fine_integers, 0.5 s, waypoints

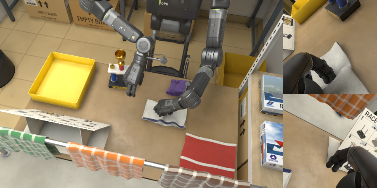R 537 -87 188, 0 0 -100, 96 -29 0, 57, tips 15 11 125, 24 83 125, 6 83 125, -10 40 66, -21 39 60. L 537 60 20, 0 -2 -100, 1 100 -2, 36, tips 15 -17 125, 24 -67 126, 6 -69 125, -10 -40 66, -22 -39 59. Base. Camera 1177 70 1173, -53 -11 -84, -22 98 1
53733,-8677,18840,25244,18682,-10,5719,1488,1064,12469,2360,8294,12519,621,8272,12510,-980,3994,6598,-2077,3906,5955,53707,6039,2012,94,31399,-314,3616,1486,-1662,12456,2394,-6691,12560,648,-6865,12524,-1032,-4041,6625,-2164,-3927,5911,0,0,0

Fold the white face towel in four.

53748,-8665,18827,25244,18684,-12,5750,1492,1042,12468,2357,8314,12519,617,8279,12506,-987,3992,6609,-2047,3909,5960,53655,6100,1758,89,31427,-306,1647,1468,-2704,12474,2398,-5579,12576,653,-5906,12523,-1042,-4055,6640,-2107,-3998,5877,-10,-23,0
